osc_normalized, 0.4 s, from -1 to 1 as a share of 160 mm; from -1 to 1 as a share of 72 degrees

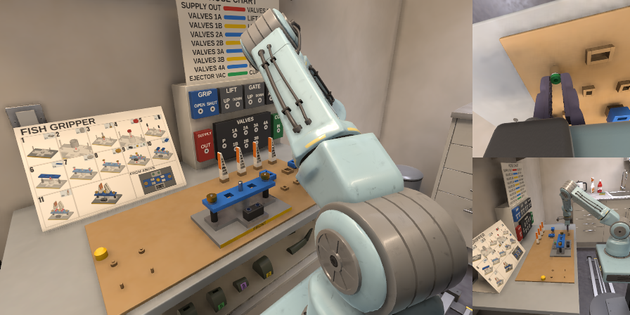R 401 -390 46, -1 0 -100, -1 100 0, 12. Base. Camera -29 252 410, 76 -53 -37, -59 -80 -6

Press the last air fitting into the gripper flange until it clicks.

[0.007, 0.032, 0.141, 0.000, 0.000, 0.000, 0.93, 0.000, 0.000, 0.000]
